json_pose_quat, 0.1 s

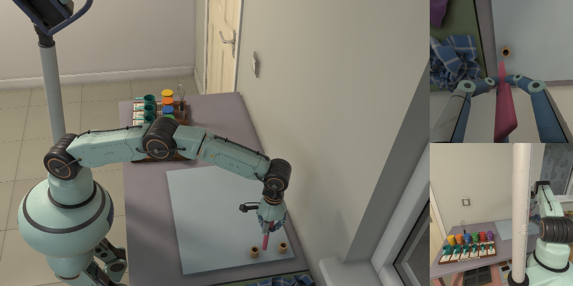R 602 -300 177, 1 -1 -100, 55 83 0, 11, tips 0 -12 146, 13 8 146, -12 7 146. Base. Camera 223 -1117 1344, 17 72 -67, 98 -19 4
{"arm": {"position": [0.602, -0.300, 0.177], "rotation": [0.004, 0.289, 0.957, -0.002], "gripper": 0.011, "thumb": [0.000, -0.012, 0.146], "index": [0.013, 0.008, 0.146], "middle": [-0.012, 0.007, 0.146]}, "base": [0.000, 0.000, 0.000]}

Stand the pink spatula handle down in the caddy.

{"arm": {"position": [0.617, -0.289, 0.180], "rotation": [0.002, 0.288, 0.957, -0.002], "gripper": 0.000, "thumb": [0.000, 0.006, 0.135], "index": [-0.009, -0.005, 0.130], "middle": [0.011, -0.006, 0.131]}}
